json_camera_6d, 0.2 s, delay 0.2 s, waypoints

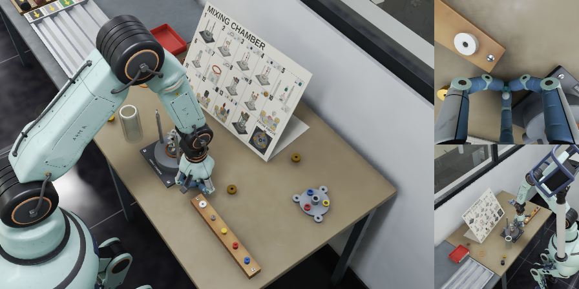R -54 116 1446, 1 60 80, -66 -60 45, 11, tips 0 -14 132, 11 6 132, -12 7 132. Base. Camera 1235, -1 -59 -81
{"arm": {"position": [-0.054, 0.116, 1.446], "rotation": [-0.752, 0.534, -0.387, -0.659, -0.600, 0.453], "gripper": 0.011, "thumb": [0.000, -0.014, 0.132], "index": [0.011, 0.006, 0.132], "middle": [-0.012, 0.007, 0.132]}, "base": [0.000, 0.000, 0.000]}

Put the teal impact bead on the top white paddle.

{"arm": {"position": [-0.055, 0.089, 1.409], "rotation": [-0.814, 0.471, -0.339, -0.581, -0.651, 0.489], "gripper": 0.000, "thumb": [0.000, -0.013, 0.130], "index": [0.007, 0.004, 0.130], "middle": [-0.009, 0.004, 0.129]}, "base": [0.000, 0.000, 0.000]}
